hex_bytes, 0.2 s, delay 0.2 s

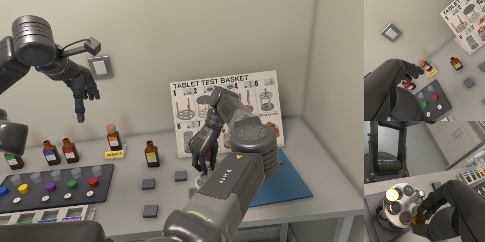R 12 612 717, 0 100 0, -76 0 -65, 16, tips 15 28 127, 21 61 127, 4 57 126, -10 41 58, -22 41 53. L -272 314 642, 0 100 0, -2 0 -100, 96, tips 15 12 123, 21 -106 124, 4 -106 125, -13 -107 122, -28 -104 102. Base. Camera 721, -6 51 86, 99 11 0

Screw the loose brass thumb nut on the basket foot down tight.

800800800800800800F6780C7F48038008008007F67CE7F9800800800800800800800800800800800800000800800800800800800800800800800800800800800800800800800
